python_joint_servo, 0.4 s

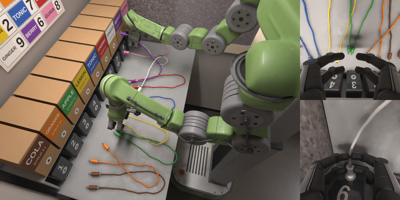R joints 18 24 38 34 132 100 40, 625 -449 900, 13 -34 -93, 0 94 -34, 0, tips 18 -8 130, 18 8 130, -18 14 130, -18 -14 130. L joints -3 -24 81 64 115 154 27, 478 179 999, 11 0 -99, 0 100 0, 24, tips 18 20 131, 18 -20 131, -18 -20 131, -18 20 131. Torso joints 750. Base. Camera 221 503 1721, 19 -53 -83, -96 -27 -4
right.servo_j([0.311, 0.416, 0.670, 0.597, 2.309, 1.749, 0.696])
right.gripper.move(0.000)
right.move_thumb(0.018, -0.008, 0.130)
right.move_index(0.018, 0.008, 0.130)
right.move_middle(-0.018, 0.014, 0.130)
right.move_ring(-0.018, -0.014, 0.130)
left.servo_j([-0.044, -0.416, 1.419, 1.109, 2.006, 2.685, 0.476])
left.gripper.move(0.024)
left.move_thumb(0.018, 0.020, 0.131)
left.move_index(0.018, -0.020, 0.131)
left.move_middle(-0.018, -0.020, 0.131)
left.move_ring(-0.018, 0.020, 0.131)
torso.move(0.750)
base.move(0.000, 0.000, 0.000)

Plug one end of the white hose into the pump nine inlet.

right.servo_j([0.313, 0.389, 0.694, 0.617, 2.305, 1.760, 0.682])
right.move_thumb(0.018, 0.010, 0.116)
right.move_index(0.018, -0.020, 0.108)
right.move_middle(-0.018, -0.014, 0.110)
right.move_ring(-0.018, 0.014, 0.110)
left.move_thumb(0.018, 0.021, 0.131)
left.move_index(0.018, -0.019, 0.130)
left.move_middle(-0.018, -0.019, 0.130)
left.move_ring(-0.018, 0.020, 0.130)
base.move(0.000, 0.000, 0.001)
